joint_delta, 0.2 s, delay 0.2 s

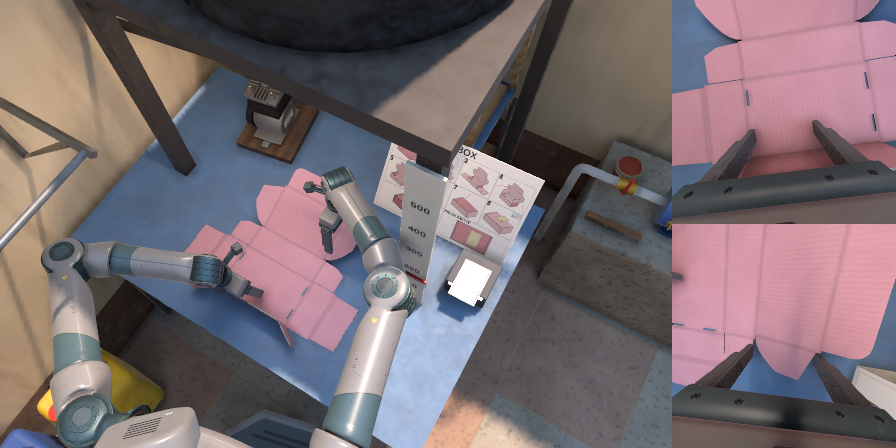R joints 92 8 -104 52 -76 82 -33, 748 -62 67, -8 2 -100, 96 -26 -8, 110. L joints 78 44 -94 124 62 -79 68, 544 172 17, 25 -6 -97, -25 -97 0, 104. Torso joints 620. Base. Camera 104 -349 1548, 41 19 -89, 29 -96 -7

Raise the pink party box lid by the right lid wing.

R456472495422486477453499 L487497493490487508504500 T499 B500500500
